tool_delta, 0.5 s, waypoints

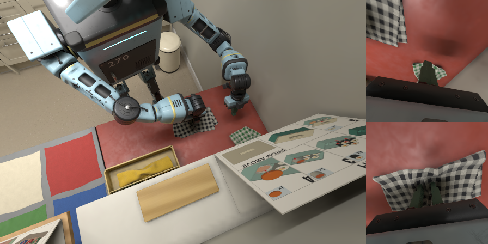R 93 950 342, 0 100 0, 94 -1 33, 20. L 307 877 360, 12 94 -33, 94 0 35, 0. Base. Camera 964, 4 94 33, 100 -4 0

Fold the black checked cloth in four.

R499500501500500499523 L500500500 B500500500
